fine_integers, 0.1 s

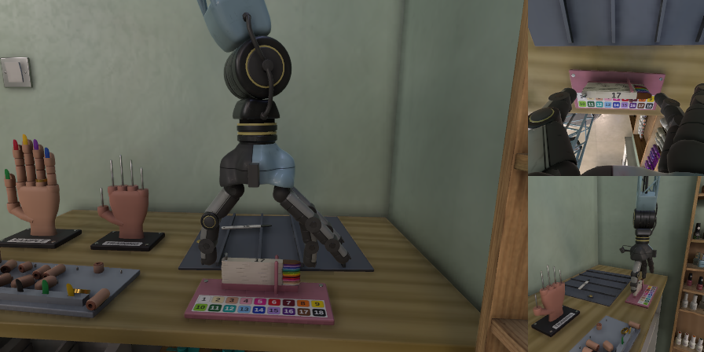R 334 -476 73, 0 -2 -100, -25 -97 2, 138, tips 0 -81 176, 30 125 156, 0 80 178, -30 125 157. Base. Camera -134 -397 284, 97 -18 -18, -18 -98 0
33385,-47609,7330,31000,-3979,-44,13792,0,-8144,17603,3034,12533,15637,0,7978,17832,-3034,12473,15662,0,0,0

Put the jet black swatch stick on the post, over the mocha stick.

33997,-47630,8012,31000,-3978,-44,13474,0,-7944,17603,3034,12555,15615,0,7678,17832,-3034,12509,15627,-10,-1,-1
